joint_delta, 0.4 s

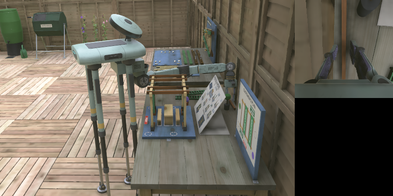R joints -5 90 78 48 85 94 67, 852 -271 36, -9 -22 -97, -93 36 0, 36. Torso joints 615. Base. Camera -463 -2012 962, 32 86 -39, 93 -36 -4

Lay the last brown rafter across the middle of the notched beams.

R495492504512506489497464 B500500500
